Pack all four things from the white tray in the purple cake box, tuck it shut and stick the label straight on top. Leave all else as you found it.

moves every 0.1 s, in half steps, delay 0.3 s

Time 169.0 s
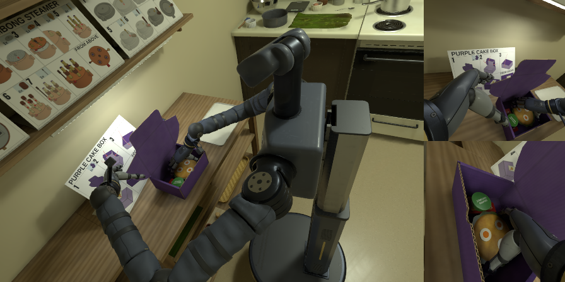C544 R419733442500600500406500467096t515469612i521624612m504625613r488625609l471620589e508697495 L387668392535567565588500452096t515512623i521394624m504394625r487393622l472396602e441654288

R513408491
R509438495
R503472497
hold
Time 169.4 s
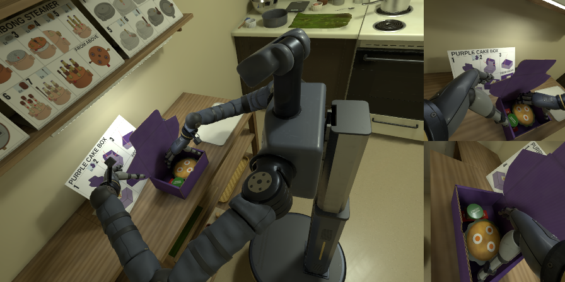C544 R421715441500600500406500467096t515469612i521624612m504625613r488625609l471620589e503691497 L387668392535567565588500452096t515512623i521394624m504394625r487393622l472396602e441654288

R500500500
hold
hold
hold
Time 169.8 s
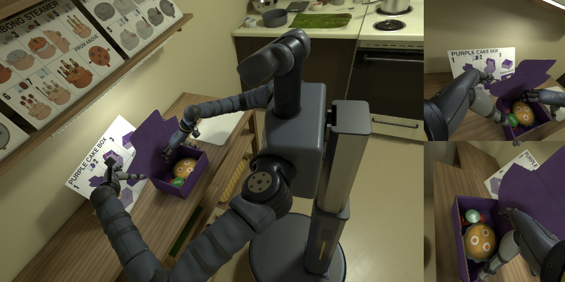C544 R422707440500600500406500467096t515469612i521624612m504625613r488625609l471620589e501689498 L387668392535567565588500452096t515512623i521394624m504394625r487393622l472396602e441654288

hold
R497474500501510516500t500507504i500491506m500492506r499492506l501492507 L482504513t500492501i500508501m500508500r500508500l500506503
R494448500503522533500t500513508i500487509m500488509r499488509l501489510 L464508525t500489501i500512501m500512500r500512500l500509505
R492430500505532544500t500512507i500488509m500488509r500488508l501489509 L453508532t500488501i500513501m500512500r500512500
R489424500505536550500i500488507m500488507r500488507l500491507 L450508535t500488500i500511500m500512500r500512500l501506503
R487420498505536553500i500492504m500494503r500495503l500496503 L453512535t500488500i500512500m500512500r500512500l501508503
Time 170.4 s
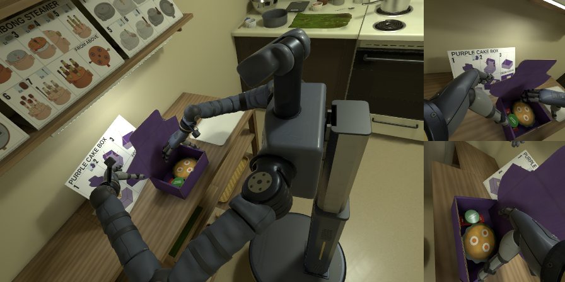C544 R421705440496600500405496469096t515470613i521623613m504623614r488624610l471619591e501689498 L385669393535567566588500453096t515511623i521396625m504395625r488395622l472397603e440654290

R487420498505536553500t500502501m500495502r500496503l500496502 L459518535t500487500i500511500m500512500r500512500l501510502
R487420495505538553500t500505502m500498501r500498501 L480526535t500487500i500511500m500512500r500512500l500511501
R486420497505538553500t500502500i500498501m500497501l500499501e469512458 L501530534t500489500i500512500m500512500r500512500l500512500
R486420497505538553500t500509501i500493502m500495501e465508456 L508522520t500491500i500505500m500507500r500506500l499511500
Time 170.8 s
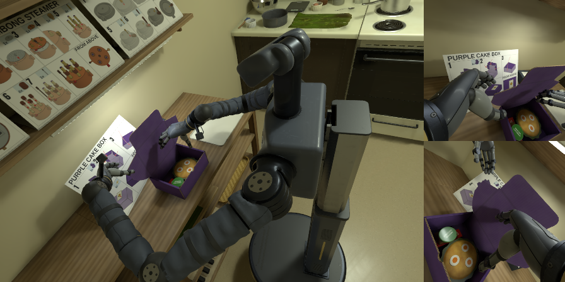C544 R418689441463592508407463492096t515482620i521607623m504609624r487609620l471606601e501691496 L375671400536567565588500452068t515495624i521413626m504412625r488411622l472407608e434656300

R480422499505538553500t500502501i499500500m500500501e462504456 Lt500498500i500505500m500505500r500505500l500506500
R459436508504534548500t500507503i500497501m500498501e465498462 Lt500498500m500503500r500503500l500504500
R435454524505528541500t500495500i500504499m500502500e470490473 Lm500501500
R426490535503518524500t500499500i501500500m500500499e485490492 Lt501489498i500507499m500503499
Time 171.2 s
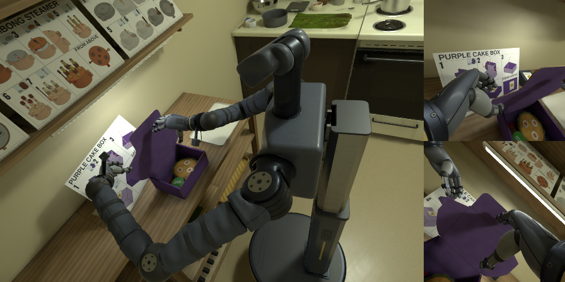C544 R414671441435572525429431514096t515487621i521604625m504605625r487607621l472605602e495694487 L373676407535567565588500452040t515481624i521426626m504426625r488425622l473422609e432659306

R433520537i500503499m500502499 Lt500497500i500503500m500501500
R465534521 L501500501t499500500i500499500
R501536501 Lt499504501i500497500
R529528484
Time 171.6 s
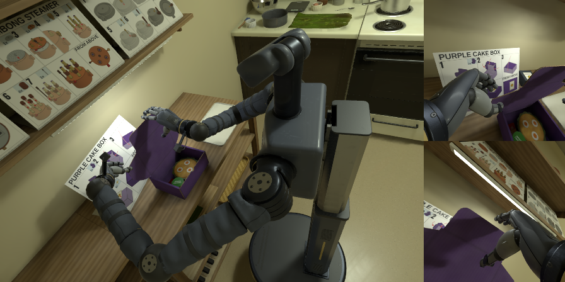C544 R402660445424551541456414524096t515488623i521604625m504605626r487607621l472605602e489693481 L373676407535567566588500453034t515478624i521429626m504428625r488428622l473426609e432659306

R541524476
R543530476i500495501e519520497
R541538479i500493503e520520498
R535546482i500490504
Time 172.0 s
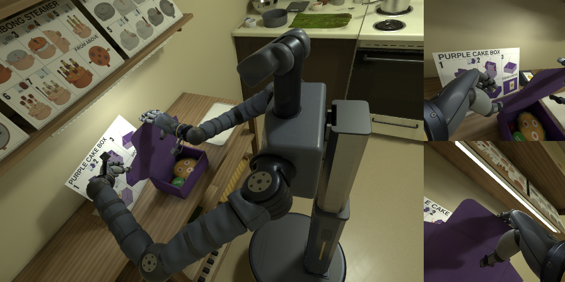C544 R399666447424550541457413524096t515488623i521609623m504606625r487607621l472605602e492695482 L373676407535567565588500452033t515477624i521429625m504429625r488428622l473426609e432659306

R529556484i500488505
R522568488i500482507r500499501l500496502
R514570492i500482506l500497502
R516560491i500487504
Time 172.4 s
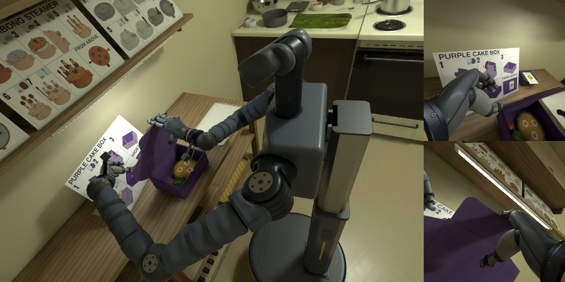C544 R408669442423548541458412524096t515488623i521616620m504606625r487607621l472607600e495699481 L374676407535567566588501452034t515478625i521429625m504429625r488428622l473426609e432659306

R520554490i500493502e523514501
R512552495l500501500
R499550501i500492502
R493538504
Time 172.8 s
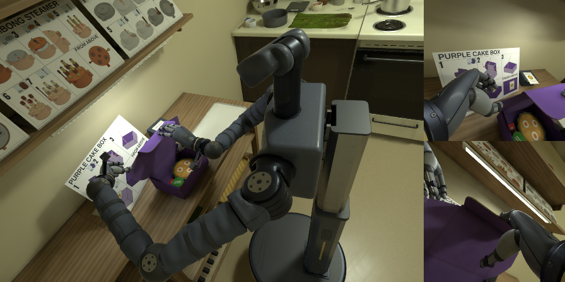C544 R414682439423549541457413524096t515488623i521603625m504606625r487607622l472604602e502705479 L373676407535567565588500452034t515478625i521429625m504429625r488428622l473426609e432659306

Ri500493502m499498501
hold
hold
Ri500494502
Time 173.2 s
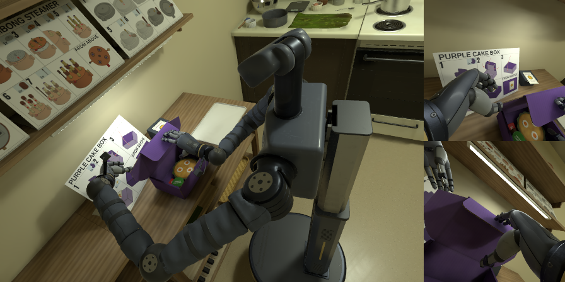C544 R416689438423549541458413524096t515488623i521604625m504608625r487607622l472603603e505706480 L374676407535567566588501452034t515478625i521429625m504429625r488428622l473426609e432659306

R497506503500500497500i500495501
Rm500497500
R504504502t500510502i500493502m501494500r500496500l500496502
R528498496t500518502i500489501m501488500r500488500l500490505
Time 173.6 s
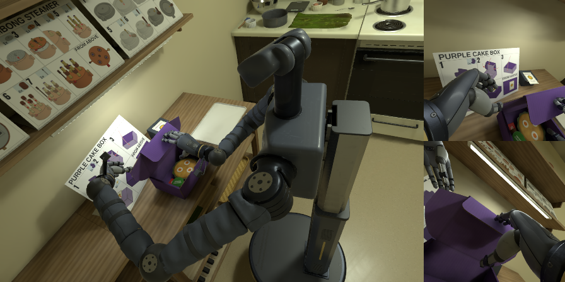C544 R415690438423549541457413524096t515488623i521604625m503607625r487607622l472603603e505706480 L373676407535567566588501452034t515478625i521429625m504429625r488428622l473426609e432659306

R553486495495498494500i500492500m500488500l500490505
R559472519478492488500t500513500i500493499m500488500r500489500l500488503e531496531
R552464550461486481500t500511500i500507499m500488500r500489500l500489502e537482558
R535462571453482478500t500502500i500503500m500499500r500495500l500496501e544470574
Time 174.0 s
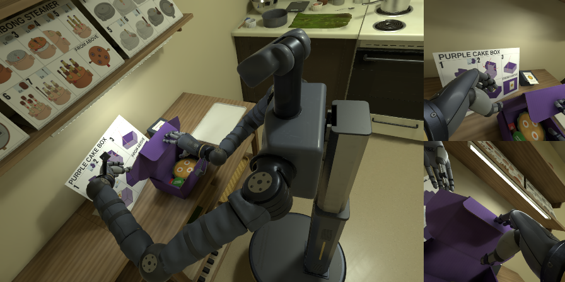C544 R417690438423549541457413524088t515496624i521598626m504601625r488602622l472598606e506707480 L373676407535567565588500452034t515478625i521429625m504429625r488428622l473426609e432659306

R521466579450480478500t500505500i500498500m500501500l500505499e548458578
R511466580449480477500t500505500i500491500m500501500r500501500l500506499e553446584
R511468577449480477500t500507500i500493500m500497500r500498500l500502500e559438585
R511470577449480477500t500507499i500495500m500496500l500498501e567428582
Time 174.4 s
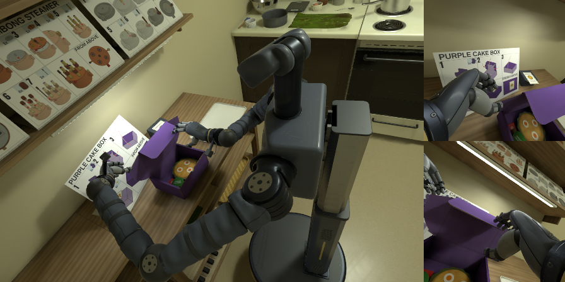C544 R428684445427565521445426538068t515511625i521599626m504589625r488588622l472585609e514704490 L373676407535567566588500452034t515478625i521429625m504429625r488428622l473426609e432659306

R512472578447480475500t501508499i500494500m500495500r500496500l500496501
R512470578446480476500t501508499i500494500m500495500r500496500l500495500
R509470578447480478500t500496500i500500499m500497500r500497500l500498500
R492476583450482478500i500497500m500495500r500495500l500496500
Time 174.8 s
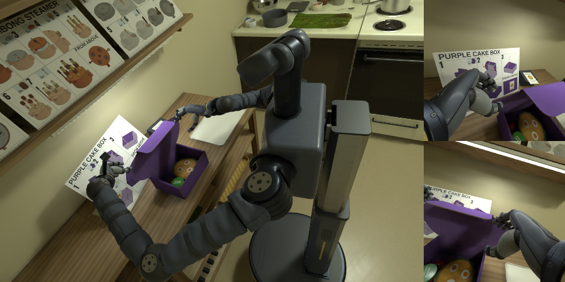C544 R431677461439578484428454552058t515517624i521589626m504589625r488588622l472590609e526691508 L373676407535567566588500452034t515478625i521429625m504429625r488428622l473426609e432659306

R469480585454484480500i500496500m500495500r500495500l500496500
R437496574469488487500i500495500m500495500
R414514552485494495500i500496500m500496500
R426532514t500507500i500497500m500498500
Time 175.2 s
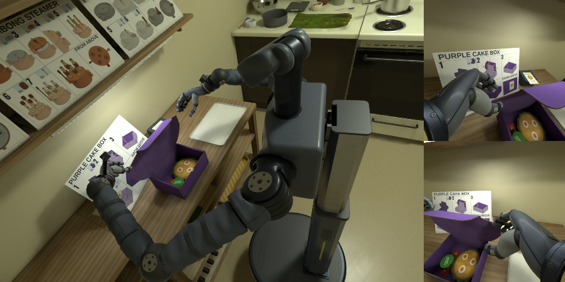C544 R432671477457573447415488552052t515518624i521585625m504584625r488583622l473585609e540675519 L374676407535567566588501452034t515478625i521429625m504429625r488428622l473426609e432659306

R454538482t501518497i500492499m500496499
R483528478t500499501i500499500m499500500
Rt500494501
hold
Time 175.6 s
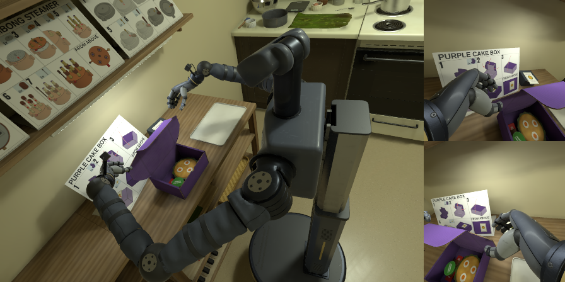C544 R418673488465566434412501547048t515516624i521580626m504579625r488579622l473581609e529677517 L373676407535567565588500453034t515478625i521429625m504429625r488428622l473426609e432659306

Ri500501500
R499502499
hold
hold
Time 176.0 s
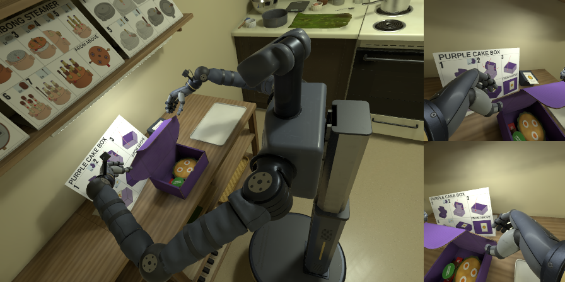C544 R416676485464567435412500548045t515518625i521578626m504578625r488579622l473581609e527679516 L373676407535567565588501452034t515478625i521429625m504429625r488428622l473426609e432659306

hold
hold
R493514487t500505500i500495500m500496500r500496500l500496500 L507514513t500495500i500503500m500504500r500504500l500504500
R487526474m500495500r500495500 L513528523t500494500i500504500m500505500r500505500l500505500
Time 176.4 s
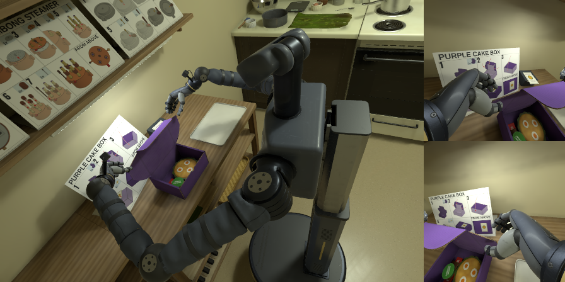C544 R416676485464567435412500548047t515516625i521578626m504579625r488579622l473581609e527680516 L373676407535567565588500452034t515478625i521429625m504429625r488428622l473426609e432659306

R483534470t500505500i500495500m500495500r500495500l500496500 L517534528i500504500m500505500r500505500l500505500
R484530474t500505500i500494500m500495500r500494500l500496500 L514530528t500495500i500504500m500505500r500505500l500505500e498504507
R488526478t500505500i500495500m500495500r500494500l500496500 L513526523t500495500i500504500m500505500r500505500l500505500e498504507
R492518483i500494500m500495500r500494500l500496500 L511518517i500504500m500505500r500505500l500505500
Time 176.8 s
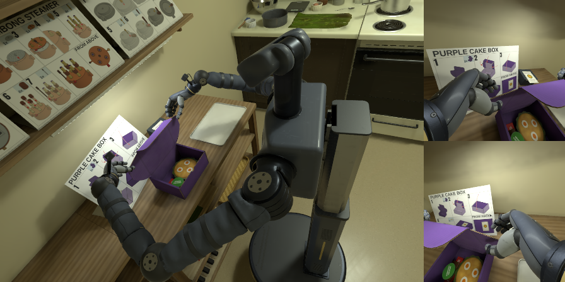C544 R414680481464567435412500548040t515520625i521574626m504575625r488576622l473578609e526681515 L375680410535567565588500452026t515473625i521432625m504433625r488432622l472430609e432660307

R496510490t500505500i500494500m500495500r500494500l500496500 Lt500495500i500504500m500505500r500505500l500505500
Rt500505500i500494500m500495500r500494500l500495500 L503504503t500495500i500504500m500505500r500505500l500505500
R500500500t500505500i500494500m500495500r500494500 Lt500495500i500505500m500505500r500505500l500505500
Rt500505500i500494500m500495500r500494500l500495500 Lt500495500i500505500m500505500r500505500l500505500
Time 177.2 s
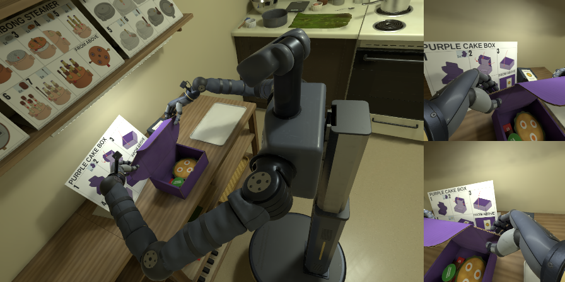C544 R411685477464567435412500548030t515524625i521569626m504570625r488570622l473574609e523685512 L377685414535567565588500452017t515468625i521436625m504438625r488437622l472435609e432662308

Rt499505500i500494500m500495500r500494500l500495500 Lt500495500i500505500m500505500r500505500l500505500
R501500499500502500500t499505500i500494500m500495500r500494500l500495500 L501500499500496500500t500495500i500505500m500505500r500505500l500505500
R507500496500516500500t500505500i500494500m500495500r500494499l500495500 L506500495500482500500t500498500i500505500m500502500r500505500l500505500
R513500491500532500500t500506500i500494500m500495500r500494499l500495500 L513500493500468500500t500500499i500505500m500500499r500501500
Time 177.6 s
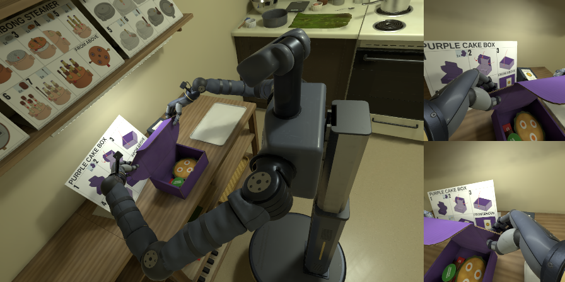C544 R411685477464567435412500548016t516531625i521560626m504563625r488561622l473568609e523685512 L378685415535567565588500452004t515462625i521442625m504444626r488444622l472442609e432662308

R518500487500542500500t500506500i500494500m500495500r500494500l500495500 L520500492500458500500t500491497i500502499m500503498r500502499l501504500
R515500484500546500500t500506500m500494500r500500499l500495500 L523500495500454500500t502479492i499507496m500506497r500504498l501501500
R512500484500546500500t500501499m500494499r500501499l500495500 L521500497500454500500t503469487i499511494m500508497r501505498l501503499
R511500482500546500500t501512495i499493497m501498498r501496498l500490500 L520500501501452499500t504469486i499512494m501508496
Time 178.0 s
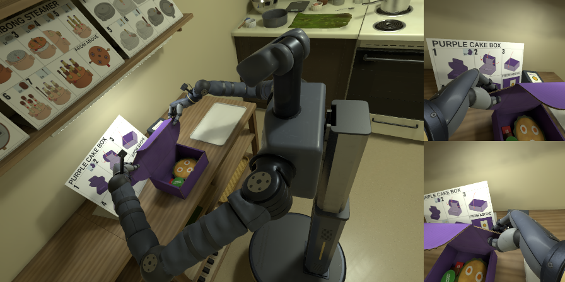C544 R413685476455567441421500561003t515537625i521554626m504557626r487555622l473562609e525686511 L379685414524567570594501467001t515463625i521448626m504446625r487447622l472446609e433660304

R511500479500546500500t503523491i499488495m501496497r501496499l500497500 L520500504501452499500r501506498
R511500476500548500500t505531485i498485493m501495496l501497499 L521500505501452499500r501505498
R507500475499548499500t505530486r500498499l502496499 L522500507501452499500m500509496
R504500472499548499500m500494497r500497499l501497499 L525500510501452499500i500513494e486522553
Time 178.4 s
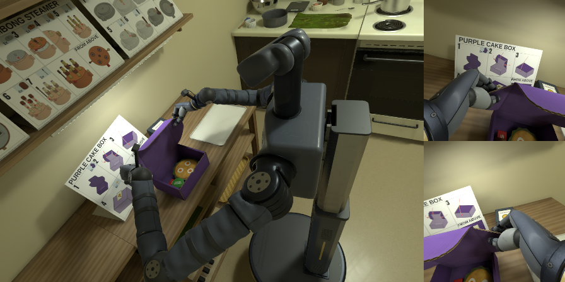C544 R415685474437567460445500584000t514537625i521551626m504553625r488555621l472556610e522693505 L383685413499567574600501500000t515460625i520448625m504447625r488447622l472448609e435662301

R501500469500546500500t504528487i494484493 L526500514499452499500
R501500466500546500500l500497499e430508439 L528500518499452499500
R497500467500544500500i493482492l500498499 L526500522501456499500
R494500470500538500500e442504434 L522500524501462499500
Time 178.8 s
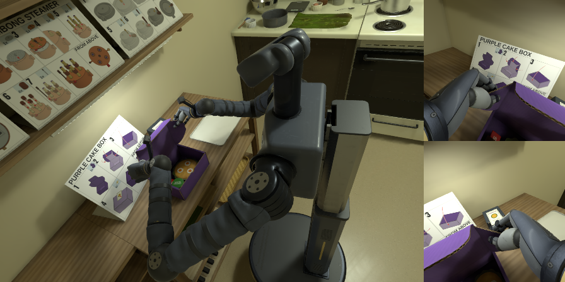C544 R416685471428567480473500596000t515539624i526551626m504553624r488554621l473555610e512700494 L386685414477567571595501530000t515459624i521447625m504447625r488448622l472449609e433667309

R495500477499522499500i495480490r500497499e465506450 L515500516500476500500t502473487i497516493r500501499
L509498510
hold
hold
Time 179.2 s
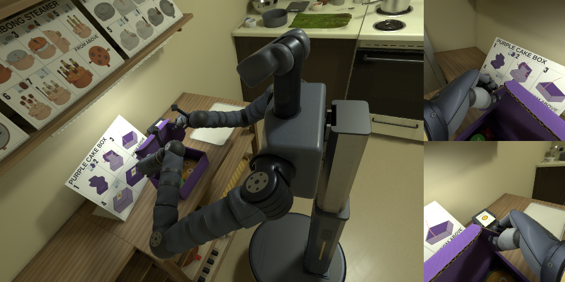C544 R416685466425566506508500600000t515541624i523553627m504553624r488553621l473552609e499701482 L389685417454567559579501561000t517459624i523445625m504448625r488450621l473449609e430671324

R501502501501482499500t503520491i499484493m501496498r500499500 L496500496500518497500t501479491i498513495m501506497r500499500
R507500507501468499500t501507497i500495498m500499499 L489500485500534497500t500493498i499504499m500502499r500500501
R515492513499462499500t500499500i500501500m500501500r500501500l500501500 L488494475499540499500t500501500i500499500m500499500r500499500l500499500e510478420
R521482516500462500500t500498500i499502500m500502500r500502500l500502500 L489484470500538500500t500502500i501497500m500498500r500498500l500497500
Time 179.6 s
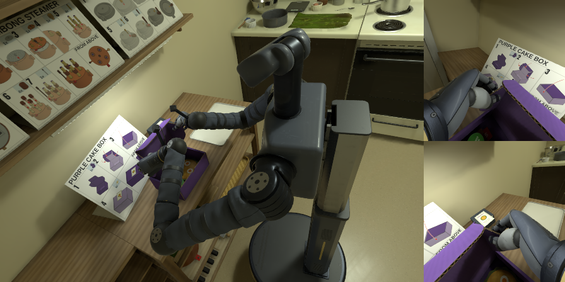C544 R416685466426567507509500600000t515541624i521553626m504553624r487552621l474552609e497702479 L390685417452566558578501563000t516459624i522445625m504448625r488450620l473449609e430672327

R523474522503462500500t500498500i500504500m500503500r500504500l500504500 L490476466500538500500t500503500i501496500m500497500r500496500l500496500
R524470527506460500500t500497500i499505500m500504500r500504500 L490472463500538503500t501503499i501495500m500496500r500496500l500495500
R522468526510452502500t501489499i499515500m500512500r500512500l500511500e569470572 L487468465497546508500t500511499i500488500m500488500r500490500l500483501
R516470526513446505500t501480500i499519500m500520501r501515500l498520501e579460577 L487468471495554513500t500519499i500481500m500485500r500480500l500479501
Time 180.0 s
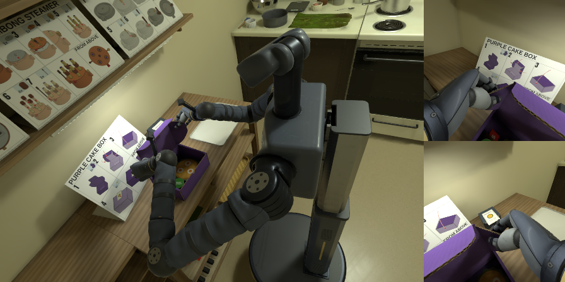C544 R419683468427567487482500598002t514537624i521554626m504555624r487554621l473554609e507702488 L388683412472567569593501538003t516463625i521444625m504446625r488447621l473448609e432668312

R509474527517442506500t501475500i500523499m500522501r500525500l500522502 L484470477496558517500t499524500i499477500m500476500r500478501l501479501
R500478527517444506500t500481500i500518499m500517501r500520500l500519501 L478476482496558517500t499520500i499482500m500481500r500477500l500483500
R492486527517450506500m500511500r500513500l501511499 L472484490496550517500m500485500r500487500l501489500e504456480
R485492525514456506500r500506500l500508499 L468492497498542515500r500492500e494460497
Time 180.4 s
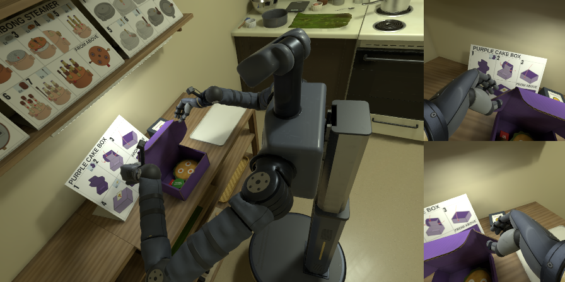C544 R423676473434567467448492585032t515523624i520571626m504570625r488568622l472570610e520696502 L386677406493568573600508503030t516476624i522429625m504433625r488433621l472429610e437661296

R483498523513460505500m500503500 L469498502498540515500l500495499e488472511
R482500522513462505500 L472498504498538515500e486500521
R481502520513464505500 L473500506498538515500e486532532
R479510516514462506500 L477508508497540514500e484552545
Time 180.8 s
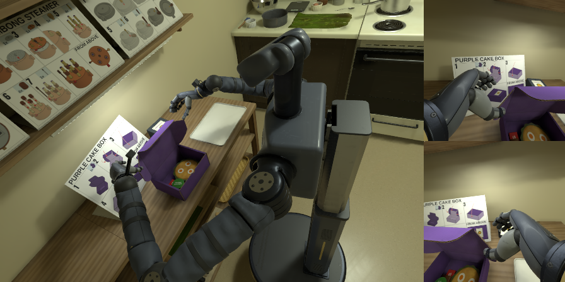C544 R422674477446569453423480560061t515509624i520585625m504584625r487585622l473587610e532686513 L382674404511569571593519468062t515492624i521415625m504415625r488415622l473415610e438652291

R476526509515458508500l500501500 L481524515498546515500e482558560
R472540502514456506500 L486540523499546517500e479552571
R469544496510466505500 L490546531499534514500e482538566
R471540494507482505500l499501499 L492542529498520510500e488522549
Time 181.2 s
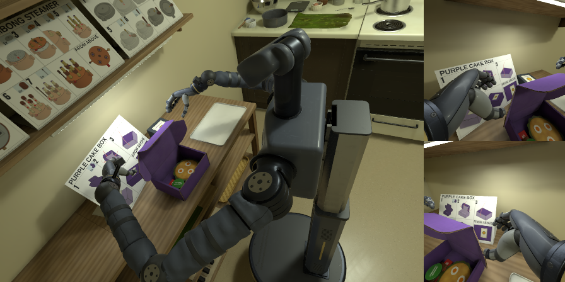C544 R419675481458573446410472533062t515508624i520585625m504585625r487586622l473588610e533680517 L376675405523573565577527442062t515492624i521415625m504415625r488414622l473412609e435657298

R485522495 L496522517
R497506497501498501500 L501506504
L501498499500500500500
R501500499l500502499
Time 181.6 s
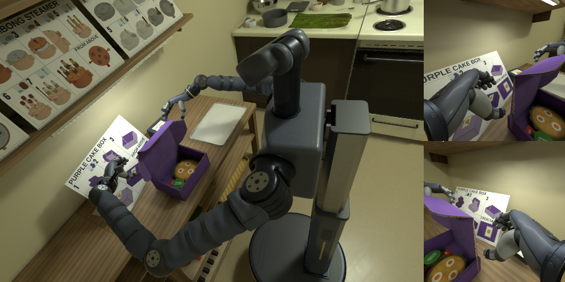C544 R412684480466575443406468513062t515508624i520585625m504585625r487586622l473588610e527681515 L374684411530575558560533427062t515492624i521415625m504415625r488414622l473412609e432665311

hold
hold
hold
hold
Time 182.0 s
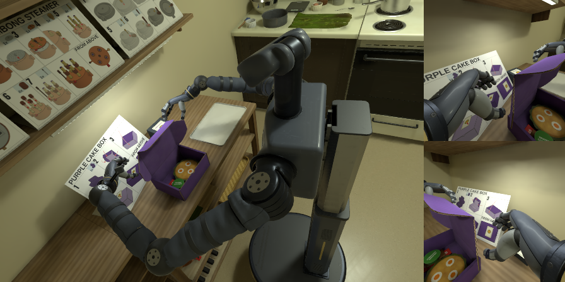C544 R413684480466575443406467512062t515508624i520585625m504585625r487586622l473586610e527682514 L375684411531575558560533427062t515492624i521415625m504415625r488414622l473412609e431666312

hold
R501500499 L503500500
R511500485500502500500 L517500504500502500500
R520498471 L532500506
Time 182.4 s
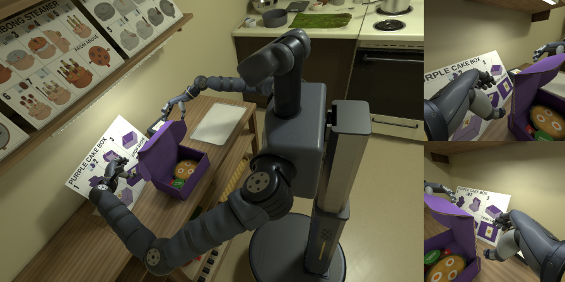C544 R413684480466575443406467512062t515508624i520585625m504585625r487586622l474585610e527682514 L375684411530575558560533427062t515492624i521415625m504415625r488414622l473412609e431666312

R520498463500502500500 L541500509500502500500
R513500461500502500500 L540500514500502500500
R502500458 L534500526
R491500457 L528500531
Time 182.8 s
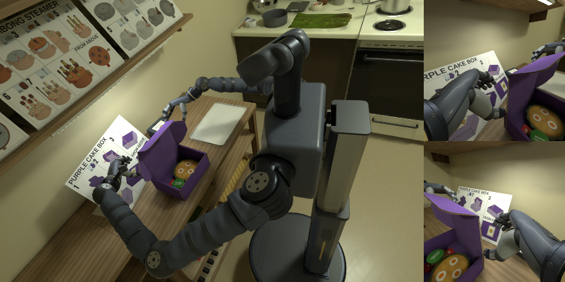C544 R414684477466575444406467513061t515509624i520585625m504585625r487586622l474585610e528682515 L378684412531575558559533426062t515492624i521415625m504415625r488414622l473412609e432666311

R485500457t502500501 L527500532501500501500t501499500
R486502461501500501500 L530502527504500504500t502498500
R503508468507502510500t503501501 L531510510508500512500
R520516474512502522500t503502500 L530518494512500522500e523522466
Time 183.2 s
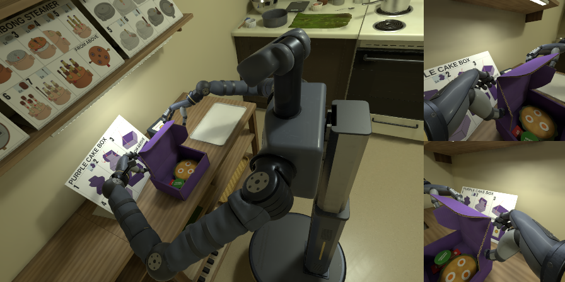C544 R415684467466575444406467514063t513508624i520585625m504585625r487586622l474585610e527684513 L386684417531575558558533426063t514493624i521415625m504415625r488414622l473412609e433666309

R528522480514500528500t503502500 L530522486516500526500t502498500e530528459
R529526481514500528500t502502500 L530524483516500526500e534538463
R528528483516500529500 L529528484517500528500t502499501e540550469
R526530484517500530500 L528532486519500529500t502500501
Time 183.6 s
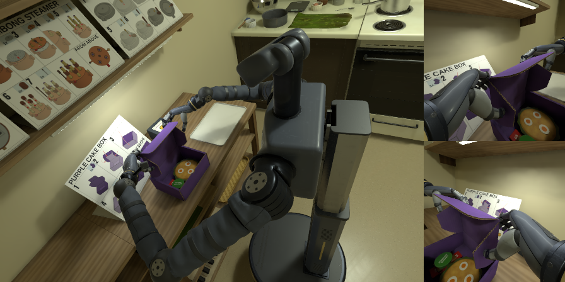C544 R416686461458575449410457512062t515508625i520585625m504585625r487586622l474585610e527687511 L392686419523575562554544428062t514492624i521415625m504415625r488414622l473412609e435669306

R526534484518500532500 L526536487520500531500
R526536484520500533500 L526538487520500533500i500501500
R526538484521500535500t501501500 L526540487520500536500
R526540487521500538500i501500500 L525540485521500538500
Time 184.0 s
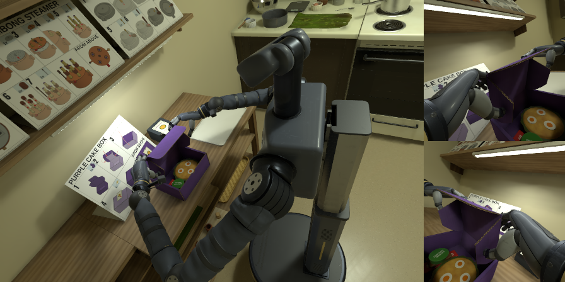C544 R421692458442570457422438505062t515508625i520585625m504585625r487586622l474585610e538693508 L397692416508569572542563435062t515491625i521414625m504415625r488414622l473412609e443679299

R525540488522500539500 L522540485523500536500
R522538491521502538500 L519540485521500535500
R519536494518502532500 L516536488518500532500t501500499
R514530495516500526500 L513530491516500526500
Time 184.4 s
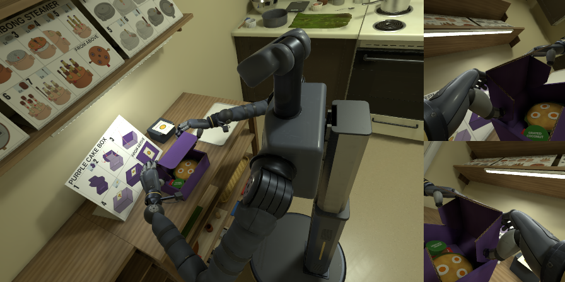C544 R427699455425558467441420494062t516509625i521586625m504585625r487586622l474585610e549701501 L402699413491558581523581445062t516492625i521415625m504415625r488414622l473412609e458697300

R507518496509500516500 L506520495511500515500
Lt501500500
Rt500499500i499498501
R497504500 Li501501500
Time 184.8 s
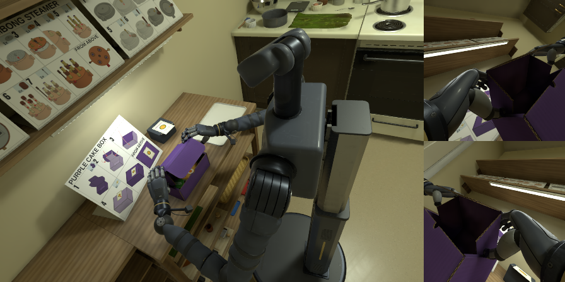C544 R430705454414544474459410483061t516509625i521586625m504585625r487586622l474585610e557706493 L405704410480544588505590456061t515491624i521414625m504415625r488414622l473412609e473712309

Rt500498500m500501500l499505499 L500500500497502500500t500503500e492494491
Rt500497500i500498500 L503486494483504494500e466466458
Rl499503499 L506470489470508485500e435428424
Rt500496500l499503499 L509460486459506473500
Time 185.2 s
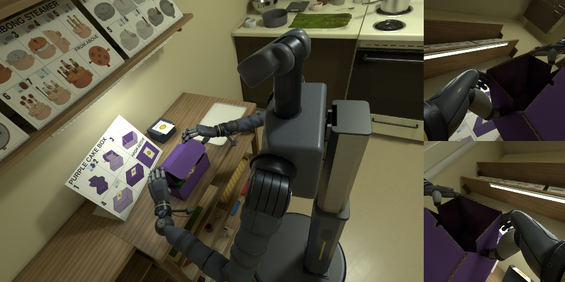C544 R430705454413543474460410483061t515510624i520586626m504585625r487586622l474585610e557707493 L405705410479543588505590457061t516490624i521414625m504415625r488414622l473412609e475713310

L512458486452504465500i499500500
Rt500495499i501498499 L515460486452500460500t499500500i499499500
L513466488454496458500
L516470491456488461500
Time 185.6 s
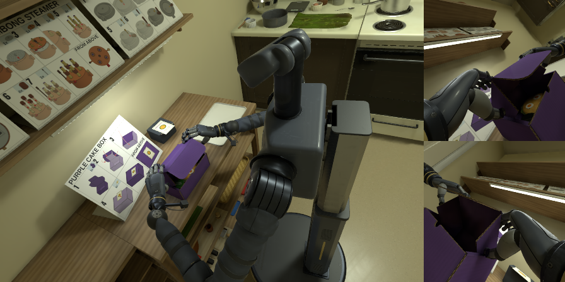C544 R430705454413543474460410483061t515510625i520586626m504586625r487586622l473587610e557707493 L407699408491565575514576436063t515493624i522415625m504415625r488414622l473412609e462699296

Rt499494500 L519470497458482466500
L521470502457474471500e462450521
L525472510456464481500e463476539
L528474518455454490500e456484559
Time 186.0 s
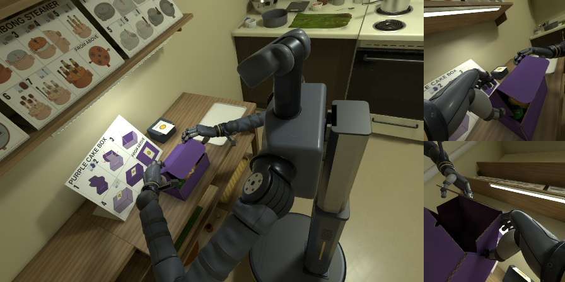C544 R430705454413543474460410483061t515509624i521585625m504586625r487586622l473588610e557707493 L411693405510586550535544417063t515493624i521414625m504415625r488414622l473412609e447672288

Rt500494500i500499501 L533482533459448500500
L536492548464446508500
L537502558471450519500
Rt500493500 L534508561479460522500
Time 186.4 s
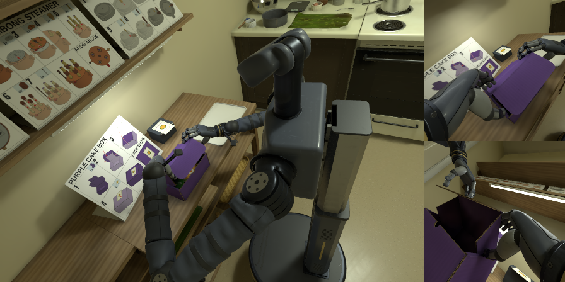C544 R430704454413543474460410483062t515509624i521585625m504586625r487586622l473588610e557707492 L417688406511597523562512422063t515493624i521414625m504415625r488414622l473412609e439665296

L529516555489476515500
Ri501499500 L524522543497488511500
L516524529504496513500
L505524520509500519500
